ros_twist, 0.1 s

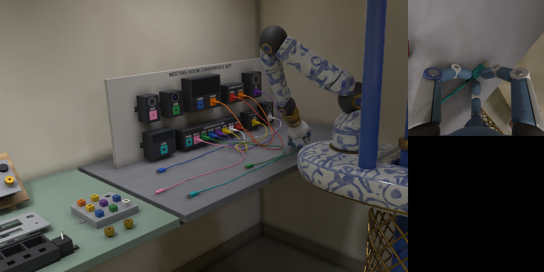R 359 -174 11, 0 -58 -81, -86 -41 29, 19, tips 0 -17 132, 15 9 132, -15 9 133. Base. Camera -556 1262 526, 71 -65 -26, -69 -73 -5

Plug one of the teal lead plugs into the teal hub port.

twist: {linear: {x: 0.003, y: -0.011, z: -0.026}, angular: {x: 0.00, y: 0.00, z: 0.00}}
gripper: {position: 0.019}
thumb: {thumb_x: 0.000, thumb_y: 0.000, thumb_z: 0.000}
index: {index_x: 0.000, index_y: 0.000, index_z: 0.000}
middle: {middle_x: 0.000, middle_y: 0.000, middle_z: 0.000}
cmd_vel: {linear: {x: 0.000, y: 0.000}, angular: {z: 0.00}}
